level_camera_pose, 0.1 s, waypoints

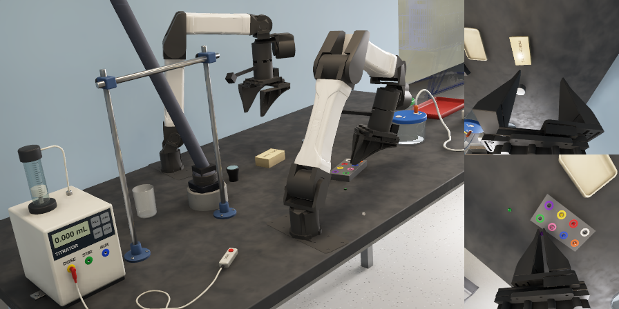R 261 523 1379, -30 95 -8, -20 1 98, 7. L 17 423 1610, -3 100 -1, -59 -1 81, 75. Camera 573, -4 32 95, 99 11 0
R565631595470595492480501598007 L504606653497600499441499581075

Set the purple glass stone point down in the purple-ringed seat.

R556632597456589490476500597002 L504606652496600499441499581075
